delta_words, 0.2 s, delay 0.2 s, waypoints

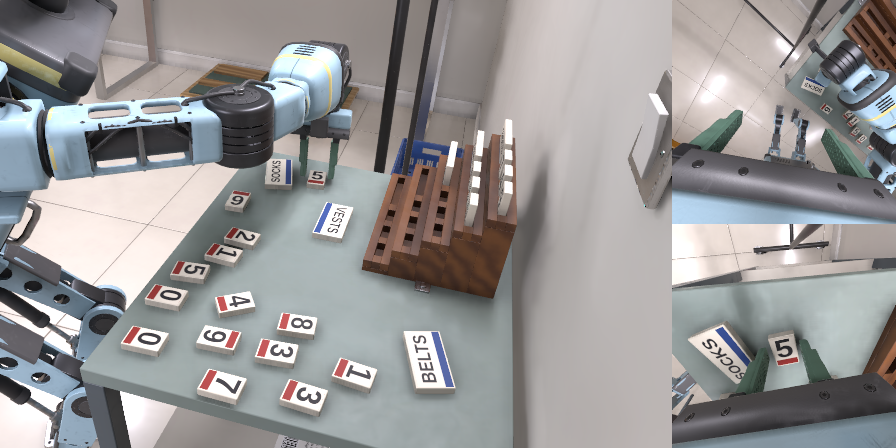R 11 571 987, -1 98 -21, 100 -1 -9, 43. L -115 210 1113, 0 100 0, 21 0 -98, 110. Base. Camera 594, 5 58 82, 100 -8 0

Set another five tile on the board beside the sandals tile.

R down 12 tipaway 0 B500500500
